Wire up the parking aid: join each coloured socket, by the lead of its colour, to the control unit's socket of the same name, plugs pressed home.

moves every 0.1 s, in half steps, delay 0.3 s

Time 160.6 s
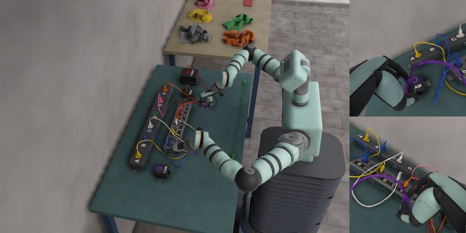C544 R523815599490596474404497528004t515527590i515549592m505538553e591774665 L488811517498595532600503498003t515473590i516451592m505462553e554763440

R421492447474502510500 L444510505527498500500
R415494457474502510500e461530450 L448520506529498499500
R413498463473502508500 L458534504529498499500
R412506468473502508500 L470544503529498499500
R419528472476502510500 L482550502527498500500
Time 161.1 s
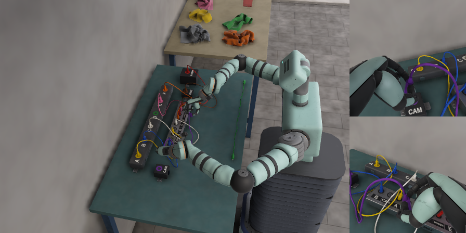C544 R502810578483585450404498530004t515527590i515549592m505538553e578782652 L469811518498582557600502500003t515473590i516451592m505462553e550770444

R431550478476502510500 L494550501523498501500
R458568489478502510500 L500542500518498500500
R484574500480502509500 L502534501514498499500
R497566505487502505500 L505532503
R501556506493502504500 L505532505502500501500
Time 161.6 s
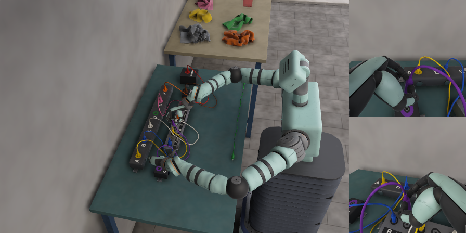C544 R478816567478569431405500531004t515527590i515549592m505538553e569792637 L461823519498565576600501502003t515473590i516451592m505462553e547784446

R503542503 L504526501
R504530501 L504522501
R502514501
Rt502517491i504484490
R505496503
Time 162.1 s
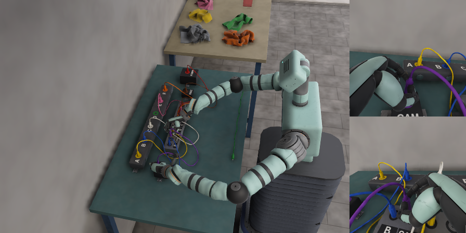C544 R476833567474560424405499532004t515527590i515549592m505538553e572805633 L461833519498560580600500502003t515473590i516451592m505462553e548794447

hold
hold
hold
R504496501 L505496503
R507496502 L505494505
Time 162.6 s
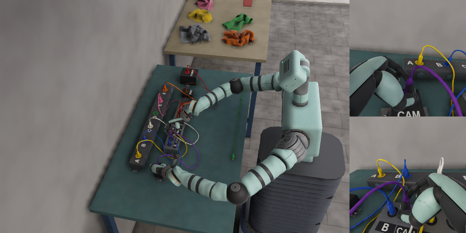C544 R476835567474560424405499532004t515527591i515549592m505538553e572806633 L461835519498560580600500502003t515473590i516451592m505462553e548795448

hold
hold
hold
R502504501501500504500 L504502501
R501510504500500508500 L505508503500500502500
R502510501499500506500 L503510503
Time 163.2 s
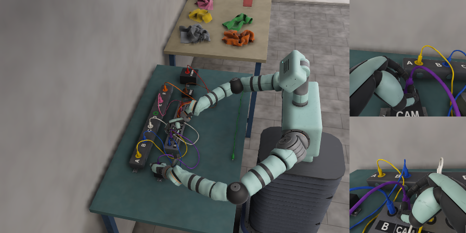C544 R476835567474560424405499532004t515527591i515549592m505538553e572806633 L461834519498560580600500502003t515473590i516451592m505462553e548795448

R504510501 L503508503500500502500
R502506501496500501500 L503506503509500502500
R503504503494500501500 L502504501516500500500
R503504503494500501500 L502504501520500499500
R502504501494500501500 L502504501521500501500
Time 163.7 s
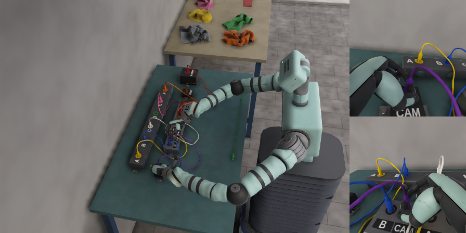C544 R476837567472559424405495532003t515527590i515549592m505538553e573809633 L461837519497559581600502502003t515473590i516451592m505462553e549797448

R502506501 L502504500513500501500
R503506503498500500500 L502506501
R503506503
hold
L502502501
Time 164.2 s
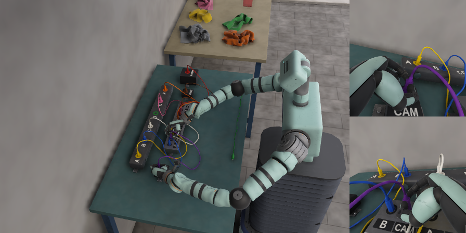C544 R476838567471555422405495532003t515528590i515549592m506538553e574810632 L461837520497546589600502502003t516472590i516451591m505462553e552808450

hold
hold
hold
hold
hold
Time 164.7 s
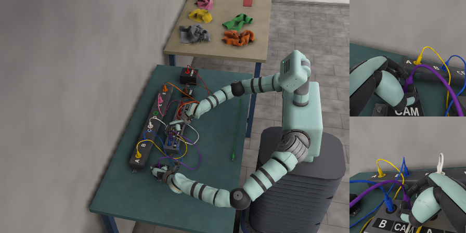C544 R476838567471555422405495532003t516528590i515549592m506538553e574811632 L461838520497546589600502503003t516472590i516451591m505462553e552808450

Rt501517491m500499506
Rm500500507
Ri504483489m500501508
Rm500499505
Rm500497503
Rm500497502
Rm500497503
hold
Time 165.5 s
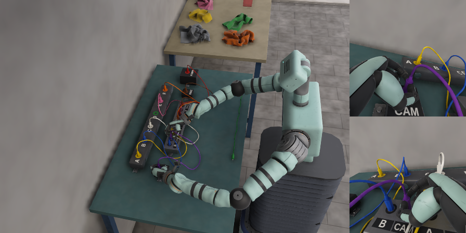C544 R476839567471555422405495532002t516528590i515549592m506536562e574811632 L461838520497546589600502503003t516472590i516451591m505462553e552808450

hold
R502504501m500498504 L503504503i503516490
R502506500 L503506505
R502512500 L503512505
R502518501e499500496 L505516503
R502520501e499500496 L504520501
R502516501 L502522501
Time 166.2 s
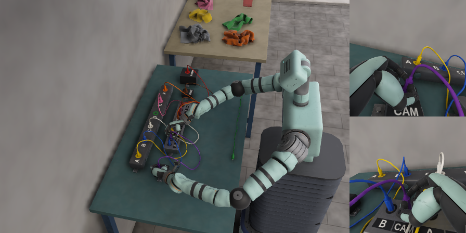C544 R476839567471555421405495532000t516528590i515549592m506531568e574811632 L461838520497545589600502503002t516472589i515451591m505462553e552809450

R502518501
R500516502
Li504517489
hold
R500514502t497501500i501494496m499504496 L502512501t500489495i503513492
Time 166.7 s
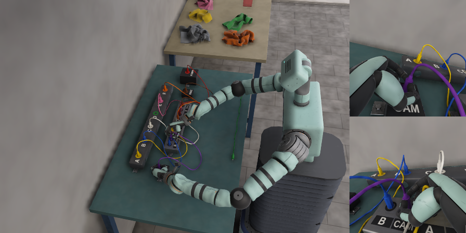C544 R476840567471554421405495532000t517528590i515549592m506531568e574811632 L462840520497545589600503503002t517471589i515451591m505462553e552811451

R502506501t496493502i499509500 L502504501t500496499i501505498
R502496501500500500500t496492502i499511499 L502498501500500500500t500501500i500499500
R502488501t497493501i499510500m500502499 L505494503t500501500
R504486501t500498499i500503500m500502499 L505490503t500501500i500498500
R508470506t501501499i500498500m500503497 L504476499t500502500i500498500
R510450514m500503497 L505462495498500500500t499505502i499494500m500500501
R515436527508500498500m500502497 L505454488496500501500t498506502m500501505e494458483
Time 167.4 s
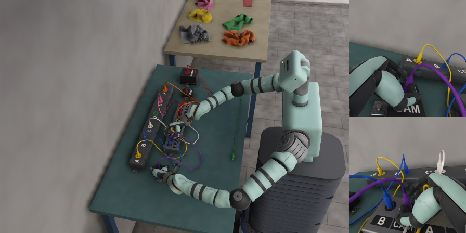C544 R476840567471555421405495531013t513521591i514558591m505535565e574811632 L462840520497546589600502503004t517473589i515450592m505462553e552810450

R520426540515500494500 L506450480492500500500t497502501m500502506e493450481
R523420554521500493500 L504446474484502502500t498500500i500499500m500501506e495442481
R530422563523498492500m500499500 L504444466478504503500m500500505
R539434569525498492500 L504442458474502502500
R550450572525500492500e530436557 L508440455470502503500
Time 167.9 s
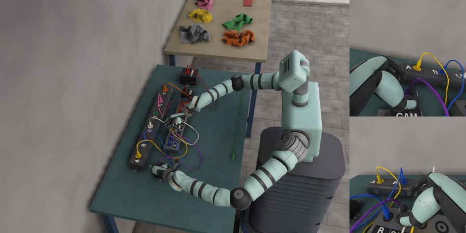C544 R478827573471559425405495532013t514522591i514557591m505538561e575803640 L462831517496548587600503503012t515479591i514444592m505464557e552801445

R563468575525500492500m500499501 L522442462470504503500
R571482573525498492500 L539450472470504503500m500500501
R575492572525498492500 L556466495470502503500
R575498572527500492500m500500501 L570482516469502501500
R575502572526500490500 L575492529469504501500
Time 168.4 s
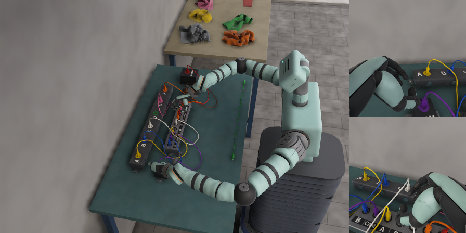C544 R489813592476577441405494531012t514522590i514557591m505537561e582786657 L464816506497568573600506499012t514478590i514443592m505464562e554782438

R575504571524498490500 L574498534469504501500
R575506571524498490500 L572504534471504501500
R575510571525500492500 L570508535472504503500
R574514569527500492500 L570510533470504503500
R574516569526500490500 L570512533469502501500
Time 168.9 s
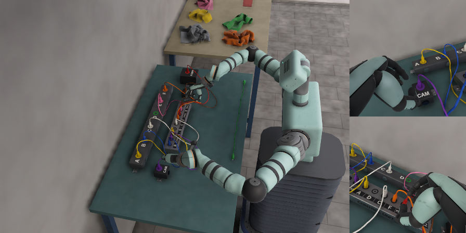C544 R510813612482590461404494529012t514522590i514557591m505537562e599776670 L481813508496586550600508495012t514478590i514443592m505464562e560769433

R574516569524500490500 L570516533471502501500
R575518571524500490500 L570518533472504503500
R574518569527500492500 L570518533470504503500
R572518569527500492500 L569518531469502501500
R572516569524500490500 L567518531471502501500
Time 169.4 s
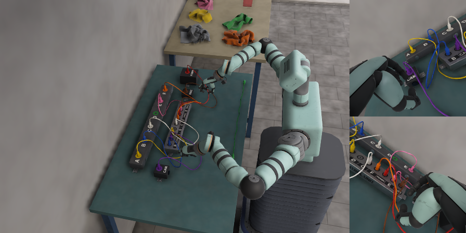C544 R530817632489598483404494528012t514522590i514557591m505537562e618769677 L500817516494597525599508490012t514478590i514443592m505464562e558767436

R574516567524500490500 L565518532469504501500
R574516567527500492500 L561518531470504503500
R574518567525500492500 L557520533470502503500e451486586
R572518567525500492500 L555520534469502501500e454482601
R572516569524500490500 L557518533469502501500
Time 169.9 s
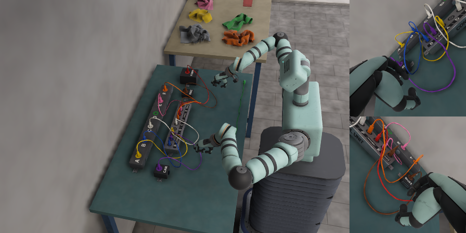C544 R550822652497600507404495526012t514522590i514557591m505537562e638762678 L519822524492600498599508485012t514478590i514443592m505464562e547767448

R574516567524500490500 L565520532470502503500
R574516567527500492500 L571520528472502503500
R574518567527500492500e538480479 L572520526474502502500
R573518565525500492500 L571520522474502502500e513462641
R565520558523500492500 L564522518476502502500e528464633
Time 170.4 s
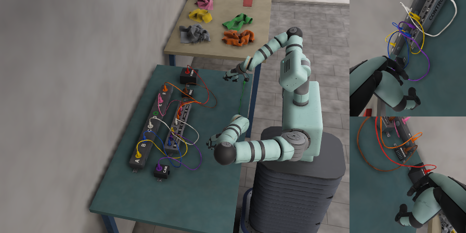C544 R570827672504595530403496525012t514522590i514557591m505537562e655752673 L535828533488595470598506481012t514478590i514443592m505464562e536762477

R558522552521502493500 L555524516480502501500e534478615
R547526540518502496500e504500499 L542526513485500499500e535488592
R536528528514500497500e496508507 L529524509489500498500e531494569
R523524519 L520520506e523502546
R513522511504500499500e496508507 L515518503e513506528
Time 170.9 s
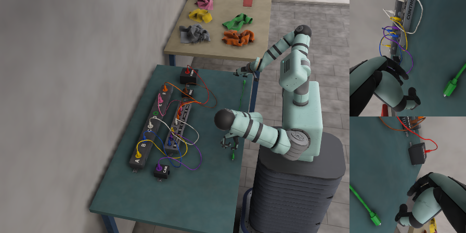C544 R589833690510585551403497524012t514522590i514557591m505537562e663747668 L552835538484584449597504477012t514478590i514443592m505464562e541753514

R507512502e492508508 L508510500
L501500498500500500500
L501498498
hold
hold
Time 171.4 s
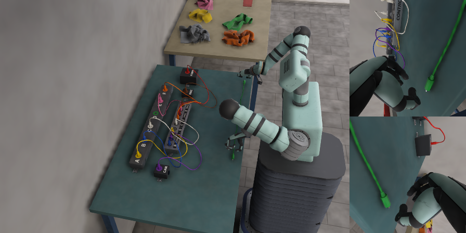C544 R595840696511582557403497524012t514522590i514557591m505537562e662749669 L557840540485582444597502477012t514478590i514443592m505464562e546752526

hold
R499496496 L499498496
L499500494
R499496496
hold
hold
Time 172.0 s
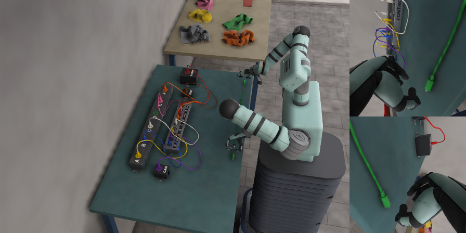C544 R595840696512582557403497524012t514522590i514557591m505537562e662749669 L557841540485582444597503477012t514478590i514443592m505464562e546752526

hold
B499500500
B497499499
L501496498
hold
hold
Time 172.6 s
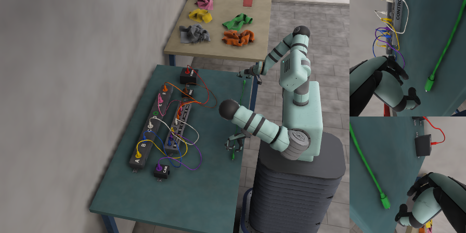C544 R594840696512582557403497524012t514522590i514557591m505537562e662749669 L557841540485582444597502477012t514478590i514443592m505464562e546753526

hold
hold
hold
hold
R503512497 L503512497
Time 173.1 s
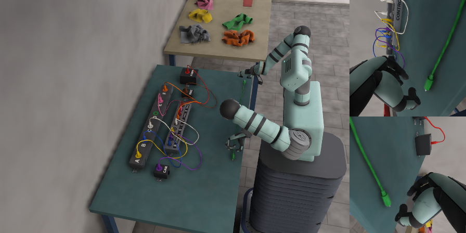C544 R595840696512582557403497524012t514522590i514557591m505537562e663749670 L557841540485582444597502477012t514478590i514443592m505464562e547752526

R501528498500498500500 L503530497500498500500
R501538498 L501538498
R503542497500498500500 L501540498502498500500
R503536497500498500500 L503534497e496538507
R501526496 L503526497e495530503
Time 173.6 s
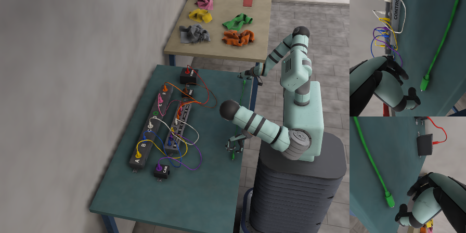C544 R596844696511582557403497523012t514522590i514557591m505537562e661751671 L558844540485582444597502478012t514478590i514443592m505464562e547755527

R501512498 L503514497e496518501
hold
L501500498
Li500501500
Rt501502501i500498501 Lt500498501i500503500
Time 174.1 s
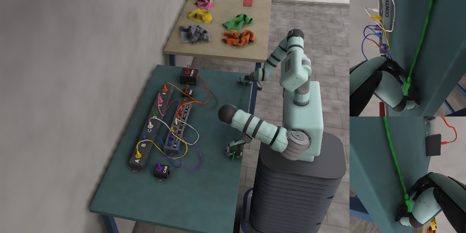C544 R596853696511582557403497522012t514523590i514557591m505537562e656756674 L558853540486582444598502478011t514477590i514443592m505464562e546763529

R501496498t501504501i500496501 L502496500t501496501i501505500
R501494498i501495500 L502494500
Rt501503500i501494500 L500494498t501497500i501505500
Ri501495500 Li500505500
R501494498t500502500i500495500 L501494498t500498500i500505500
R501492498t500500499i500497498 Lt500499498i500503498
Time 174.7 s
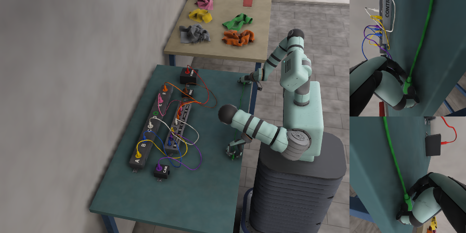C544 R596852696511582556403497522007t514526591i515554592m505537562e656756674 L558852540486582445598502478006t514474591i515447592m505464562e546763529

R501486498t501507496i502492495m500500498 L504488499t501493495i502508494m500500498
R501478498t501508495m500500497 L502478500t502486492i503513491m500500497
R501464496t501505497i501495497 L502464500
R501450494t500507498i500493497m500500497 L502452500t502484492i503515492m500500497
R500444492t501507498 L502448501
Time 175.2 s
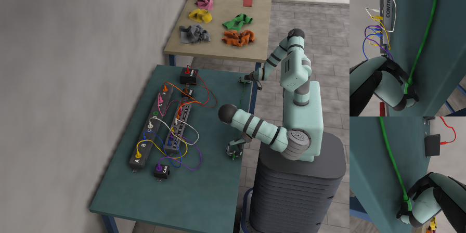C544 R596851696511582557403497522004t515527590i516549591m505537562e657755674 L558851540486582445598502478004t515473590i515451591m505464562e546762529

R500446492m500500497 L502448501t501483491i503515491m500500497
R501458494 L502458501
R501472496 L502472500e517468502
R500486498m500500498 L502486500m500500497e514480507
Le505494503
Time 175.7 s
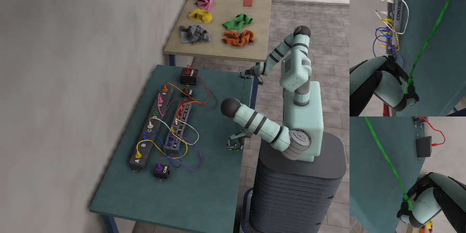C544 R595839695511582557403497522003t515527590i515549592m505537557e663748669 L558839541486582445598502478003t515473590i515451592m505464558e548750527

R502496500
Rm500500498
Li503515490m500499499
B501500500
B509498500
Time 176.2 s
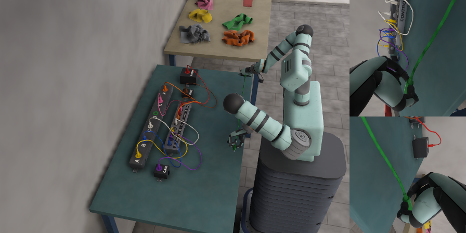C544 R595836694511582556403497522003t515527590i515549592m505537555e665746667 L558836542486582444598502478003t514473590i516451592m505464554e550745527

B524494501
B536490502
B540489502
B536491501
B523494501
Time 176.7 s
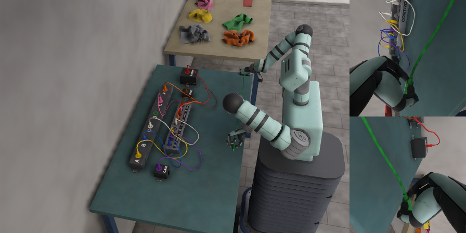C544 R593835696510582557403496522003t515527590i515549592m505537553e660746670 L556835543485582445598503478004t514473590i515451592m505463553e546745529

hold
hold
hold
hold
hold
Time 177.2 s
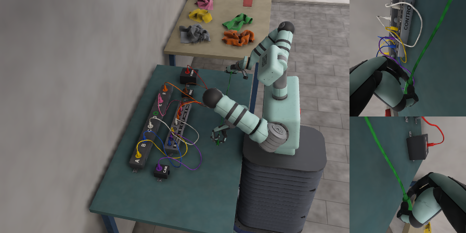C544 R575837705511582556402498522003t515527590i515549592m505537553e647746676 L539836551487582444598501479004t514473590i515451592m505463553e533745536

hold
hold
R507492494 L505494495500500502500
hold
hold
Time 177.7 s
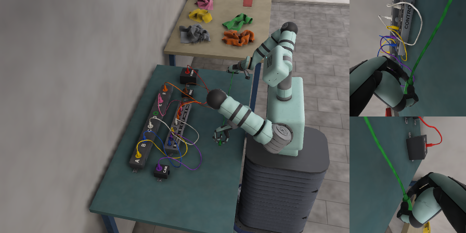C544 R576836704511582556402498522003t515527590i515549592m505537553e646746677 L540836551486582444598502479004t514473590i515451592m505463553e533745535

hold
R479494489498500500500 L496490507504500499500
R459486475495502503500 L495478514508500498500
R446480461489502505500 L492470516514500497500
R439476451485502506500 L488466519520500497500
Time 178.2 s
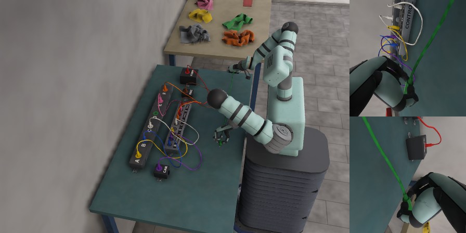C544 R577836703510582557402497522003t515527590i515549592m505537553e646746677 L541835550486582444598503479004t514473590i515451592m505463553e533745536

R434472439481502508500 L483464523524500496500
R433470434480504509500i502492496m500501499 L475464526525498494500
R434470431478504509500t501509496i502490495 L469468526527498494500e472512435
R434470429478502511500t501511495i502489493 L465470525528500496500
R437472426478504511500t501513494i502487492 L462472523528500496500
